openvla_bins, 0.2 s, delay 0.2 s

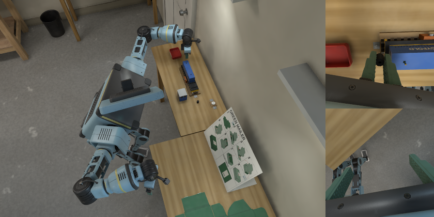R -52 383 1378, 4 51 86, -20 85 -50, 110. L 182 -398 2001, 5 51 86, 0 86 -52, 15. Base. Camera 1645, -4 -51 -86

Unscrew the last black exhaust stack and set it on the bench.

128 128 128 128 128 128 255 131 127 160 129 143 154 18 128 128 128
